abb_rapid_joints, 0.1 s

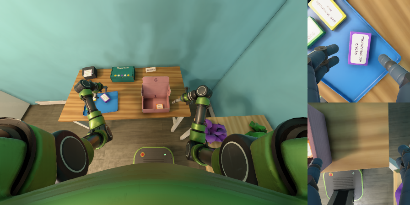R joints 13 3 112 44 -107 87, 507 -232 120, 24 1 -97, 3 -100 0, 126, tips 0 -75 145, 12 74 147, -12 74 146. L joints 29 18 88 34 -80 104, 606 459 99, 19 21 -96, 73 -68 -1, 69, tips 0 44 145, 12 -43 146, -12 -42 146. Torso joints 640. Base. Head 0 61. Camera 99 1 848, 49 0 -87, 0 -100 0
T_ROB_R: MoveAbsJ [12.8,2.7,111.9,44.5,-107.0,87.0], vmax, fine, tool0;
T_ROB_R: g_MoveTo 126.1;
T_ROB_R: Set_thumb [0.0,-75.0,145.3];
T_ROB_R: Set_index [11.5,74.3,146.5];
T_ROB_R: Set_middle [-11.5,74.4,146.2];
T_ROB_L: MoveAbsJ [29.1,18.2,87.8,33.6,-79.6,103.5], vmax, fine, tool0;
T_ROB_L: g_MoveTo 69.1;
T_ROB_L: Set_thumb [0.0,43.7,145.1];
T_ROB_L: Set_index [11.5,-42.5,146.5];
T_ROB_L: Set_middle [-11.5,-42.4,146.4];
Set_torso [639.5];
Set_base [0.0,0.0,0.0];
Set_head [0.0,60.8];

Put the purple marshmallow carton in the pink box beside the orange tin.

T_ROB_R: g_MoveTo 125.9;
T_ROB_R: Set_thumb [0.0,-75.6,145.7];
T_ROB_R: Set_index [11.5,74.2,146.6];
T_ROB_R: Set_middle [-11.5,74.3,146.2];
T_ROB_L: MoveAbsJ [28.9,18.0,84.8,33.8,-76.8,101.8], vmax, fine, tool0;
T_ROB_L: g_MoveTo 69.7;
T_ROB_L: Set_thumb [0.0,43.5,145.2];
T_ROB_L: Set_index [11.5,-42.9,146.5];
T_ROB_L: Set_middle [-11.5,-42.3,146.4];
Set_head [-0.1,60.8];
